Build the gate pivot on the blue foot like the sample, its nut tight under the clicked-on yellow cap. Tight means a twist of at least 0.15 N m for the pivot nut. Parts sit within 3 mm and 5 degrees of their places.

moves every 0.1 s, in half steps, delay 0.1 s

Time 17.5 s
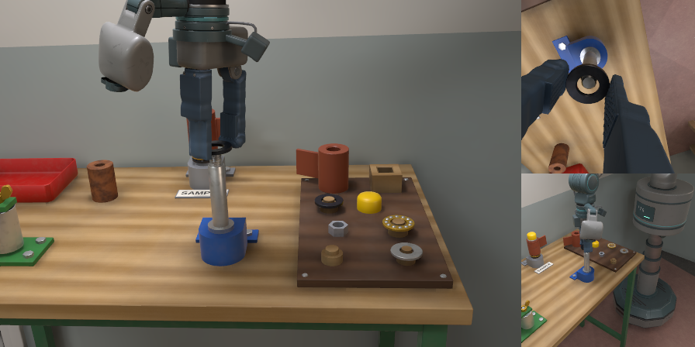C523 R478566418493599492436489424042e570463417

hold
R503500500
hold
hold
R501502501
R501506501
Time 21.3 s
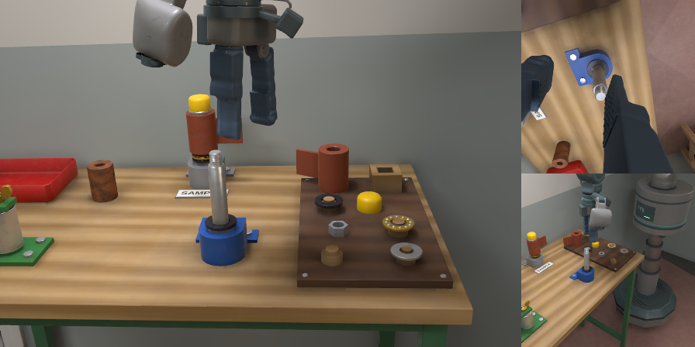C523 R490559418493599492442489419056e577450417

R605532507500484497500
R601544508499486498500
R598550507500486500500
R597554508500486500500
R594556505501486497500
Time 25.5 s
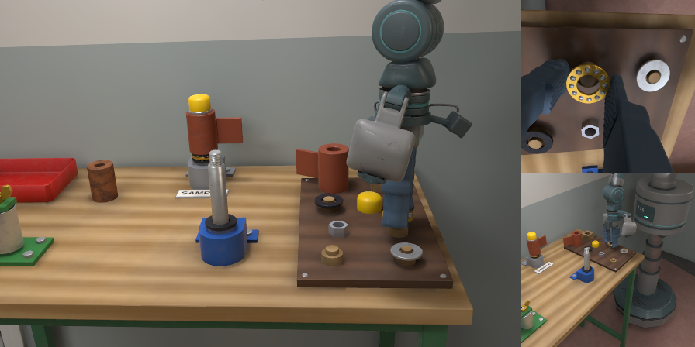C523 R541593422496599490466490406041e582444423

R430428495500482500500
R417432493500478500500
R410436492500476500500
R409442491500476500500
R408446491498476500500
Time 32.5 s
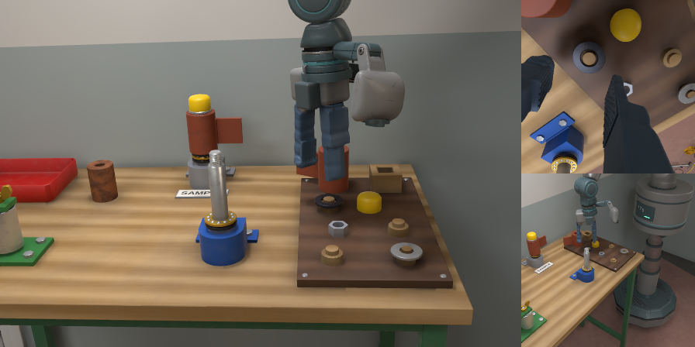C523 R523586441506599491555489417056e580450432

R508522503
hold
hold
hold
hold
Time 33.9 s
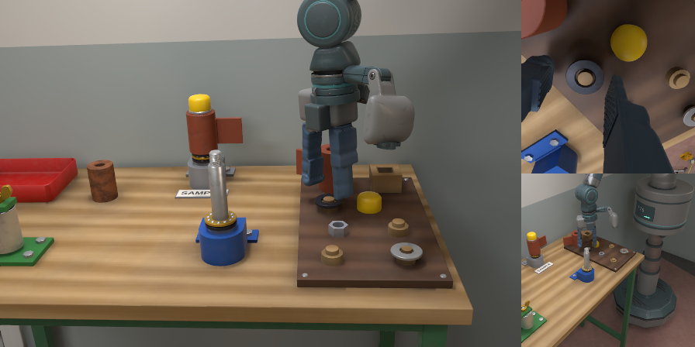C523 R525593443506599491557489419056e578453434

R498524499
R501522498
R502512501
R502502501502500501460
R499496504502500501460
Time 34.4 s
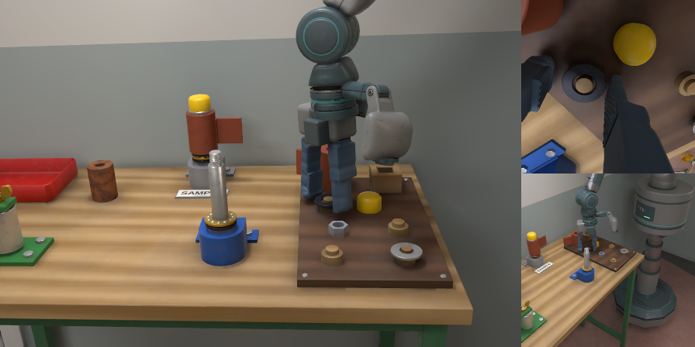C523 R525598442506599491557489419056e576457434

R498496503500500500460
R501498503500500500460
R502498501500500500490
R503498499500500500490
R503498499500500500490
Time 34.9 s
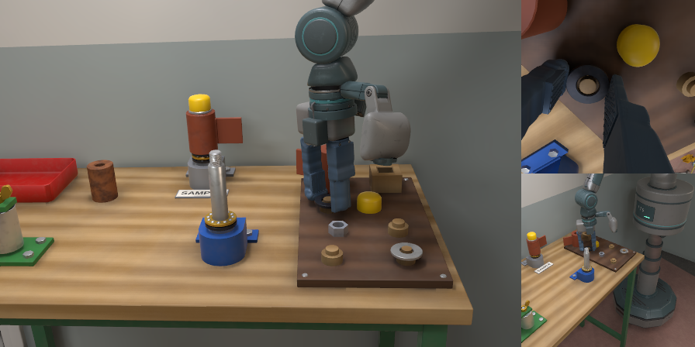C523 R525598443506599492557490418042e576457434

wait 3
R500480500
R493460496500502500500
R475436483500508500500
R456424469500514500500
R438420459500518500500
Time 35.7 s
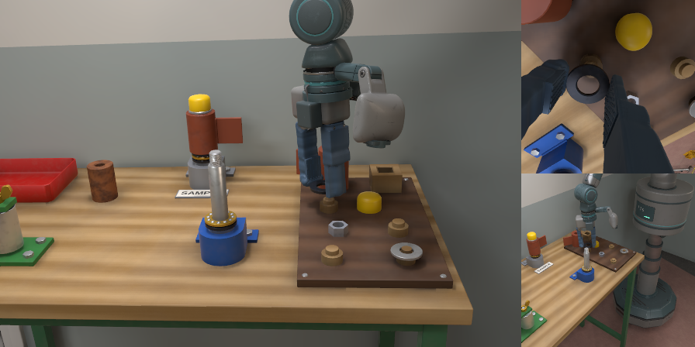C523 R521589441506599491554490416042e578454433

R430422454500522500500
R424424452500524500500
R422426450499524502500
R420432448499524502500
R420438447497524501500
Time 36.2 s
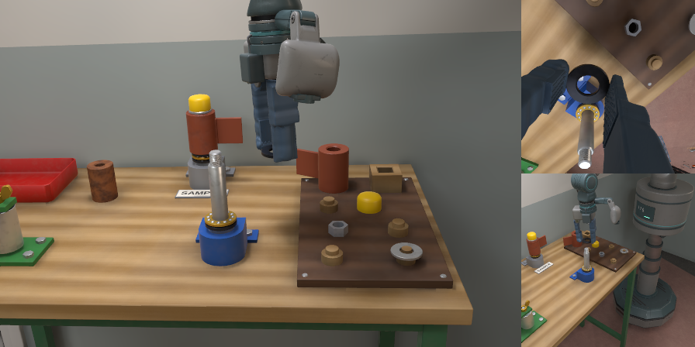C523 R502570429504600491536490407042e578451424

R420448448500524500500
R425460451499522502500
R445490464500518502500
R467514479500510502500
R489526492500504502500
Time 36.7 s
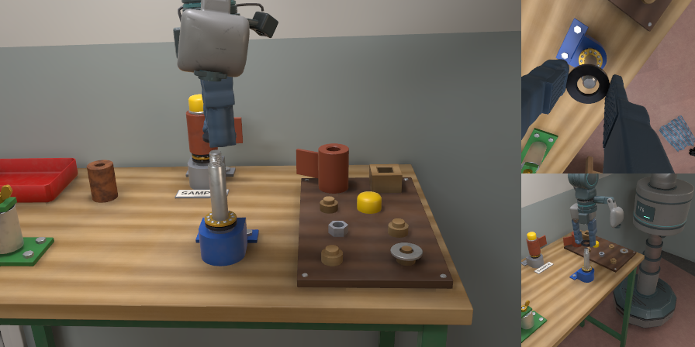C523 R484562417503599490518490402042e571461418

R498522498
R504518501
R504516503
hold
hold
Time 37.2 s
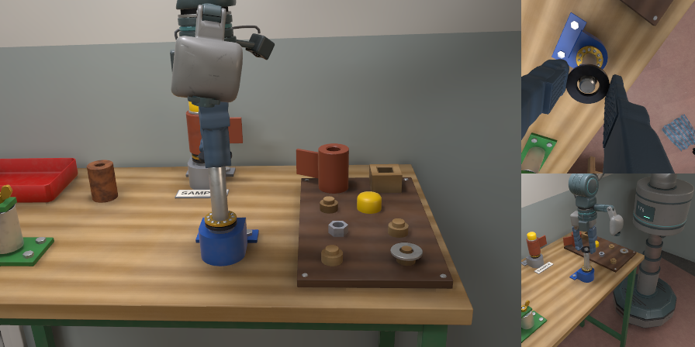C523 R483568416502599490517490402042e569465417

hold
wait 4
R506498503
hold
hold
hold
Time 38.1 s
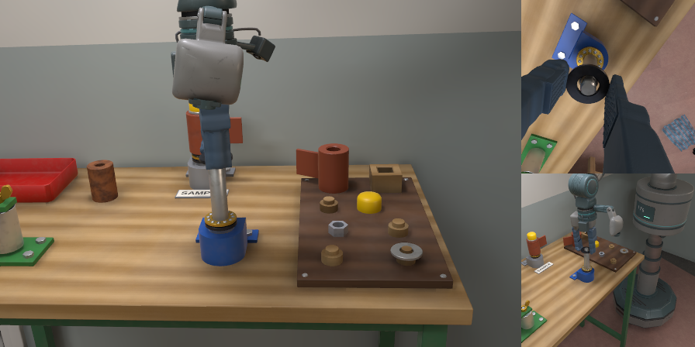C523 R483568417502600490518490402042e569465417

R502500500
R502504500
R504508501
R504506501
R504506501
R504506501
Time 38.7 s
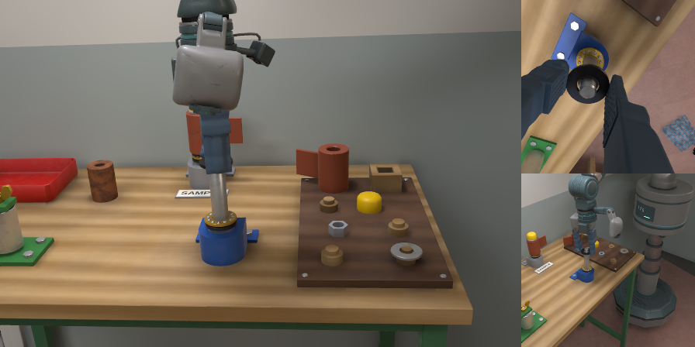C523 R483570416502600490518490402042e569466417

R504512501
R504520503
R502532502
R502540502
R504546501
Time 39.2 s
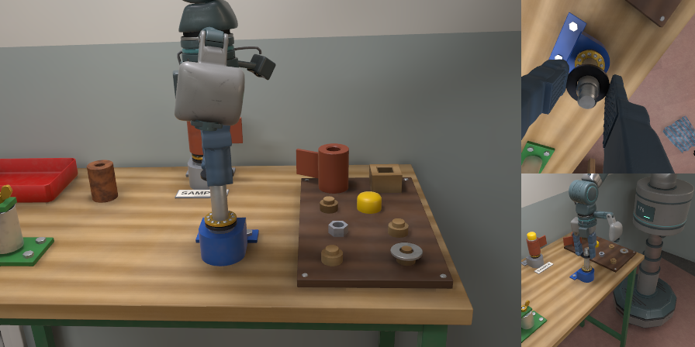C523 R483575417502599490518490402042e568469418

R504544501
R504538501
R502530502
R504520501
R504514501498502500514
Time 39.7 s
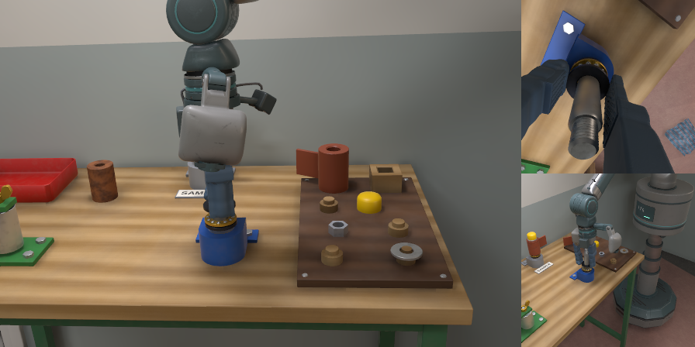C523 R483586417502599490518490402042e566476418

R504504499
R502500498500500500500
hold
R504498499
hold
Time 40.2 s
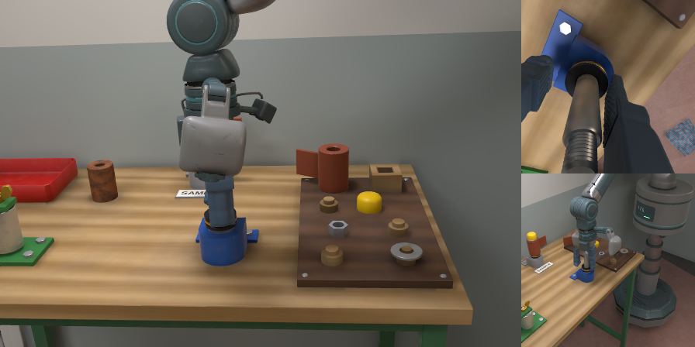C523 R483589416502599490517490402056e565478418

hold
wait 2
R502478500
R502456500
R504424501
R506406501
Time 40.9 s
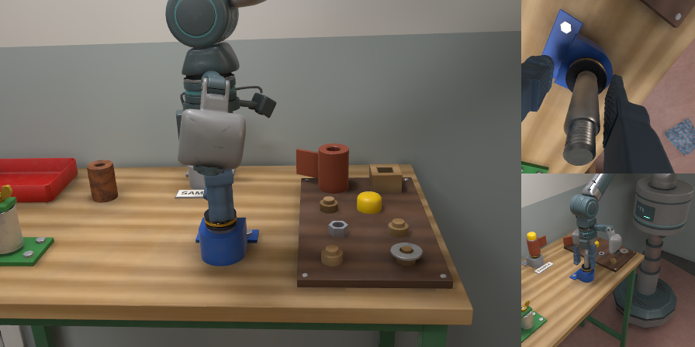C523 R483585416502599490517490402056e566475418

R502398502
R505408505500502500500
R515432518500512500500
R533458537502522500507
R551482562504538498500
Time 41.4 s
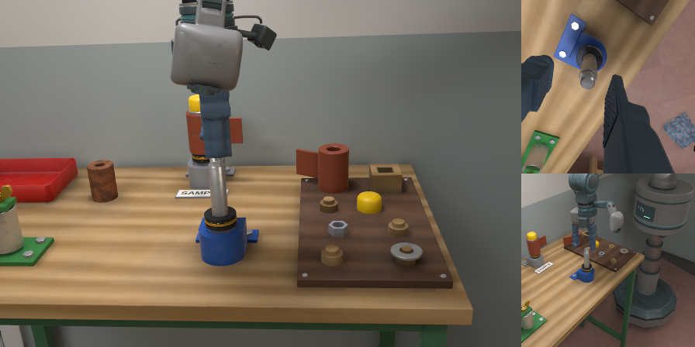C523 R484563417501599490514490402056e571462418

R564494581504550498500
R572506590504554498500
R573512591506556499500
R573518590506556499500
R570522587506554498500
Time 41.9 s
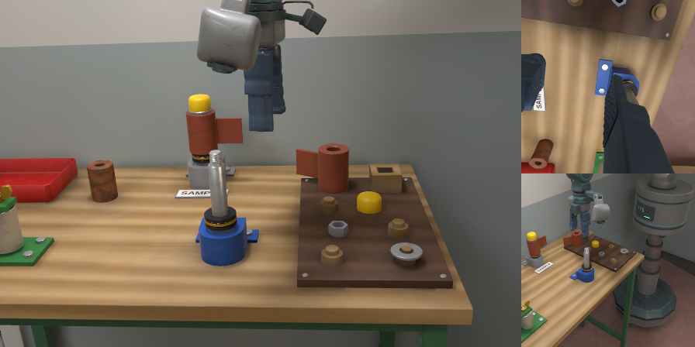C523 R499563437498600494473493404063e580448426

R571528587505554496500
R569534583506552494500
R562542576505548497500
R553546563505540496500
R536544541503526497500
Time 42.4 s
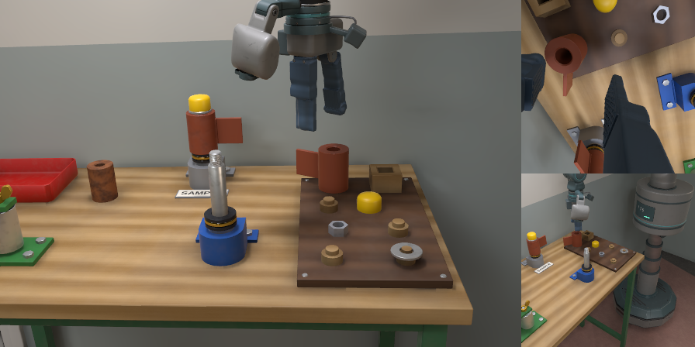C523 R516572458499600498432498427063e585444437

R519536520501512499500
R509522505503504500500
hold
hold
hold
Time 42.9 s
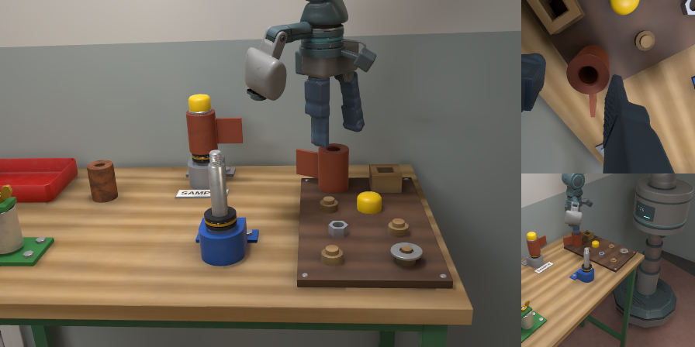C523 R521580464500600500423500436063e584448441

hold
hold
R500498497
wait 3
R501518496
R499542494
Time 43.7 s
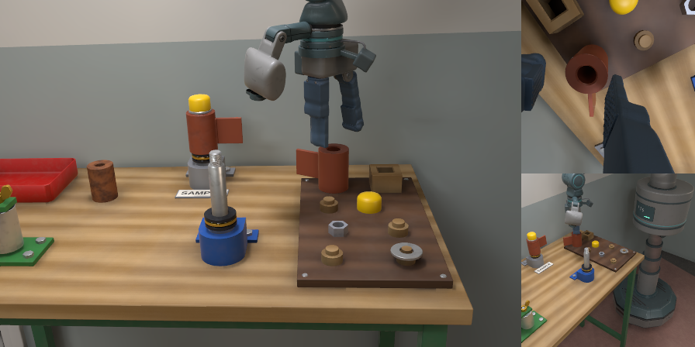C523 R520580464500600500423500436063e584448440

R501564496
R501570498
R503560500
R503542500
R503520500
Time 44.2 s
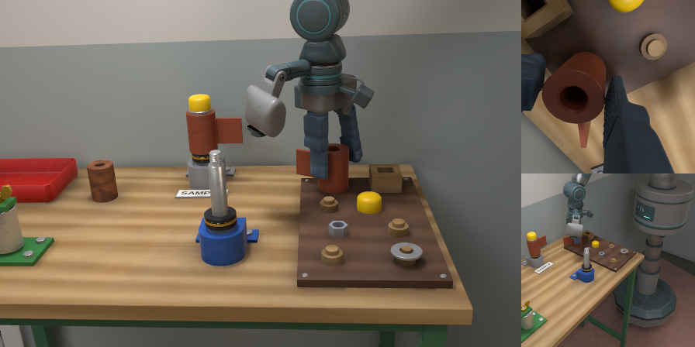C523 R520594463500600500423500436063e579457442

R504506501500500500460
R504498501500500500460
R504498501500500500460
R503498500499500502460
R503496500500500500490
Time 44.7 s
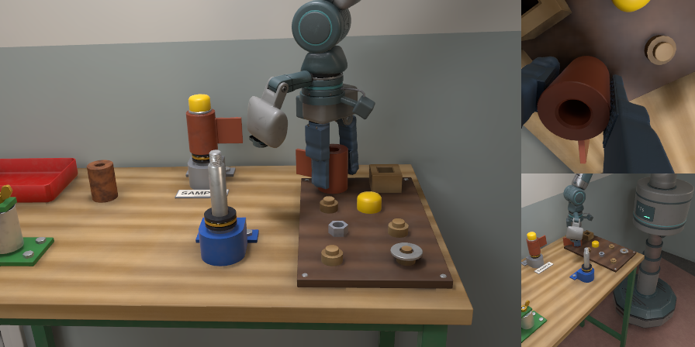C523 R520597464500600500423500436051e578459443

R503498500500500500490
R503498500500500500490
hold
hold
hold
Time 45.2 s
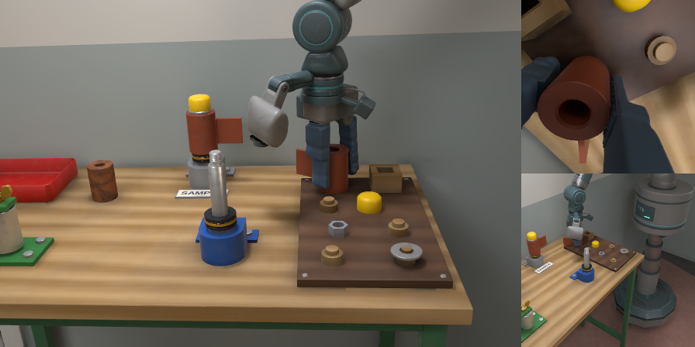C523 R520597464500600500423500436050e578459443

R498478496500490500500
R494460492500476500500
R480438483500448500500
R474426472501422499500
R467428467503408500500
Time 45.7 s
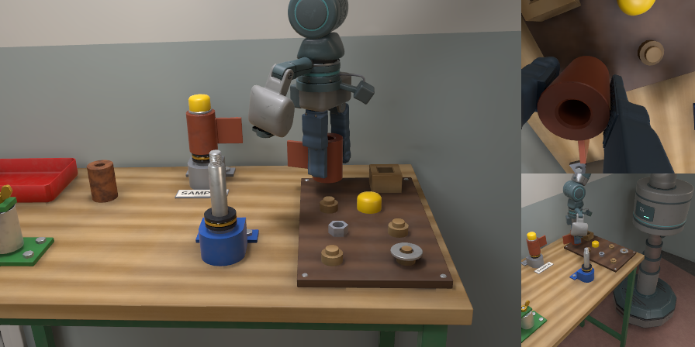C523 R518590461500600499442499418050e579456441

R469438467503406501500
R468448467500406500500
R469450468500406500500
R469452467500406500500
R470452468502406500500
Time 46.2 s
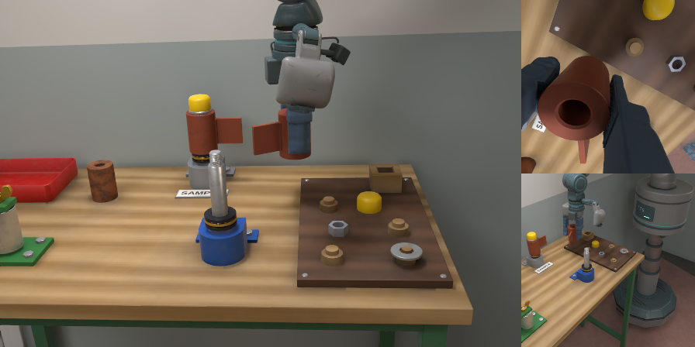C523 R509577453500600499522499403050e580451435

R468454469502406501500
R469456469501406503500
R469458467500406503500
R470458468501406501500
R469460468501406502500
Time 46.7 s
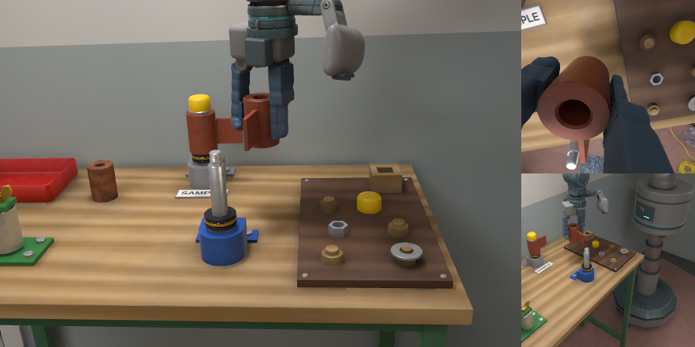C523 R501568444501600499588499452050e579450429

R469462470501406502500
R469464469499406502500
R469464469500406502500
R470466469500408502500
R469466467500406502500
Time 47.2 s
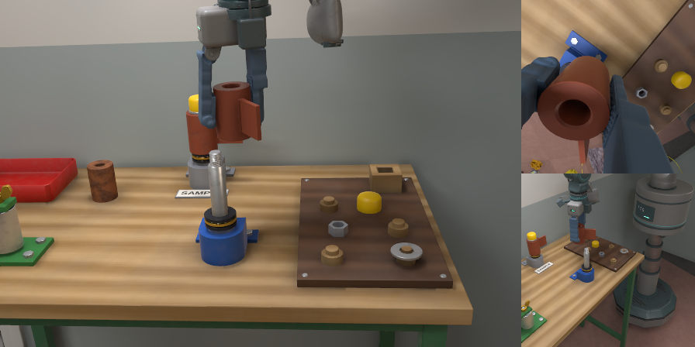C523 R493561436501600500594499534050e577452424

R470468469498406504500
R470474469498408503500
R475488474499420501500
R480500480498436501500
R491508489498462501500
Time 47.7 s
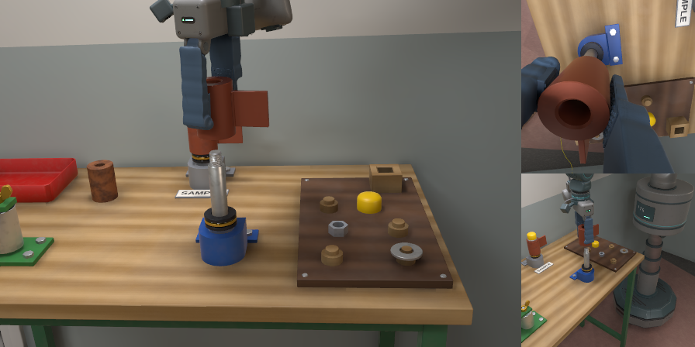C523 R485557428501600501544499590050e574457420

R500508496
R503500501499498503500
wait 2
R504492501
hold
R505500502496500501500
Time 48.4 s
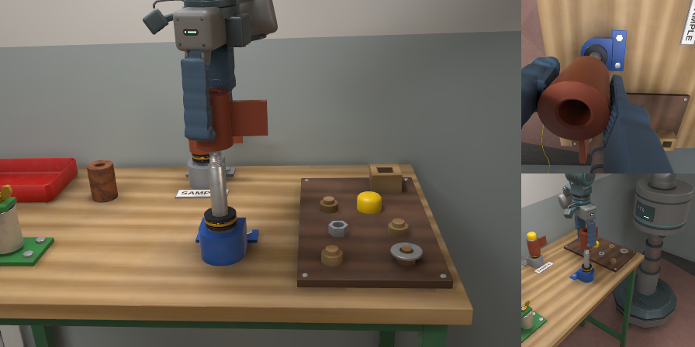C523 R483560427500600501533499594050e572459419

R503508503
R503516503
R503518501
R504516501
R504510501
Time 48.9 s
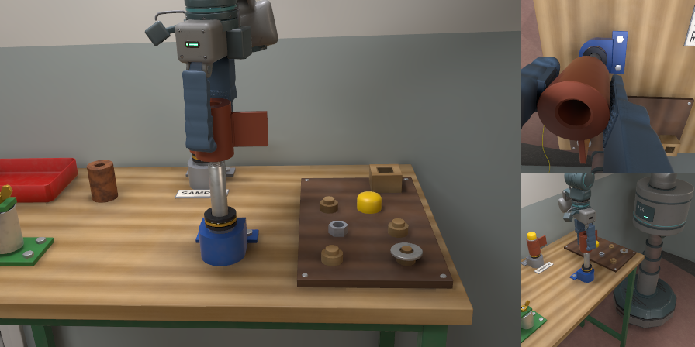C523 R483564428500600500533500594050e571461420

R503506501
R503506501
R503514501
R503526501
R504540501
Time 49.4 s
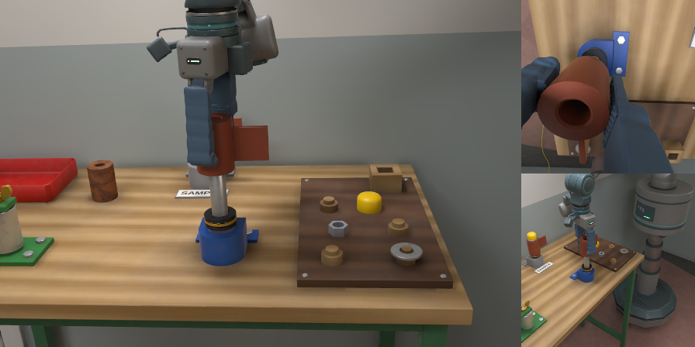C523 R483569428500600500533500594050e570464420

R503546501
R504546501
R503536501
R504522501
R503514501500500500513
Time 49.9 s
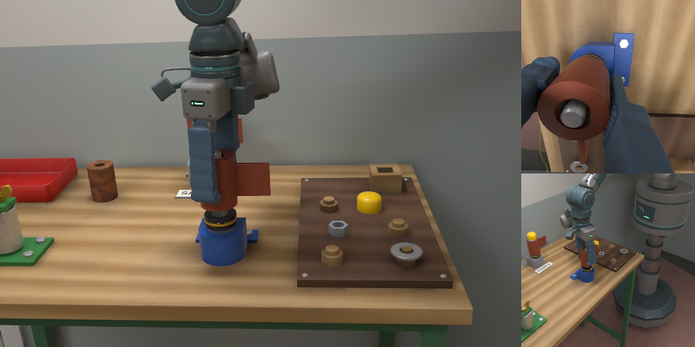C523 R483582428500600500533500594050e567471420

R503504503
R504498505
hold
hold
hold
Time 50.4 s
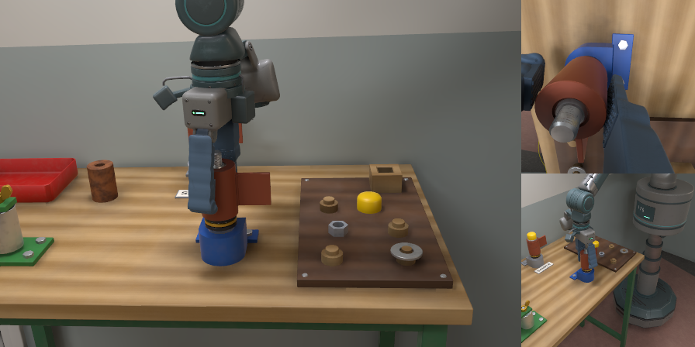C523 R483584428500600500533500594064e567473421

hold
hold
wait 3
R507496502
hold
R505496502
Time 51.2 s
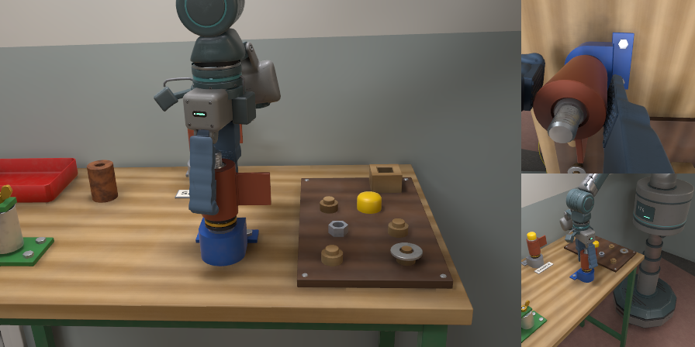C523 R484584428500600500533500594064e567473421

hold
hold
R503480501
R503460501
R503434501
R508420499500502500500
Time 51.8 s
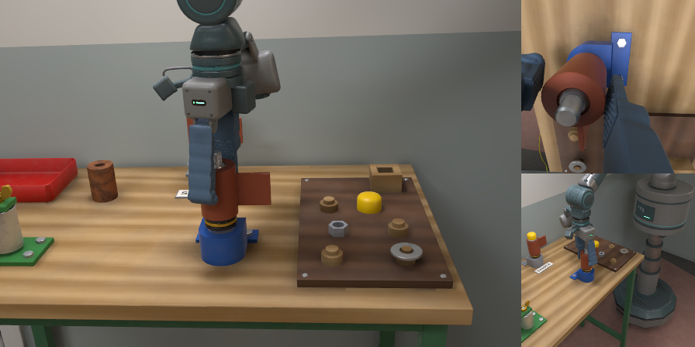C523 R484579428500600500533500594064e568470421

R522420496500504500500
R543436491502506499488
R571466484503508497500
R593494479503510497500
R603516478503512497500
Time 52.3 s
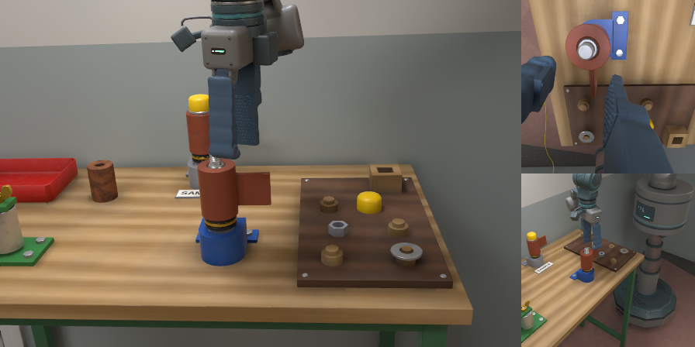C523 R494565426501600501538498593051e575454419

R603526478506512498500
R601532476505512498500
R600536476505512496500
R597540479503512496500
R596546480503512496500
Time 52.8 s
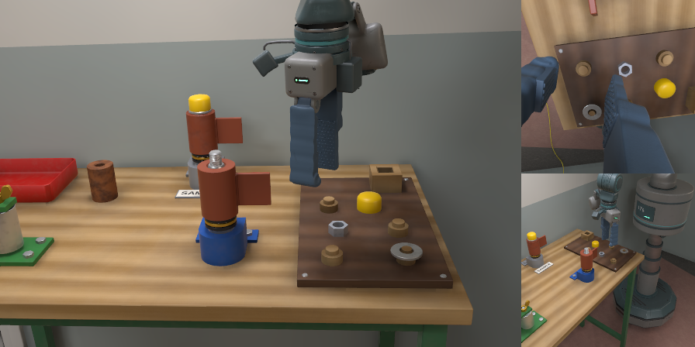C523 R519573420503600505547494588052e584441415

R594548478503512498500
R590550478505510497500
R581552482502510496500
R571552484502508496500
R549544490502506499500
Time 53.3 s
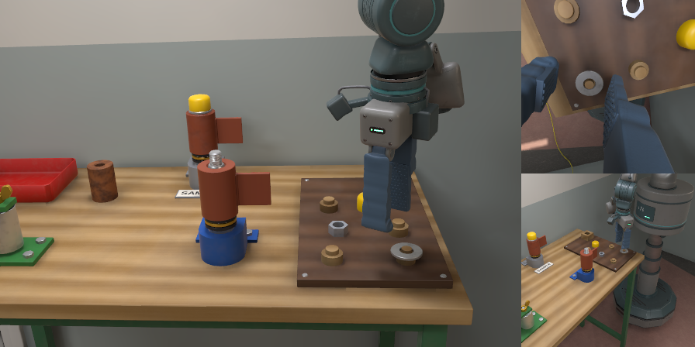C523 R541587415505600508556491583052e585439411

R526532496
R513516501
R506504501
hold
hold
hold
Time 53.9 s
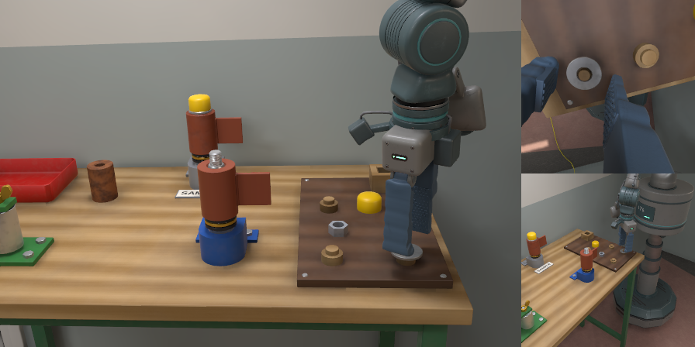C523 R546593414506599508557490582052e583442409

hold
R500498503
hold
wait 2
R499508498
R498520497
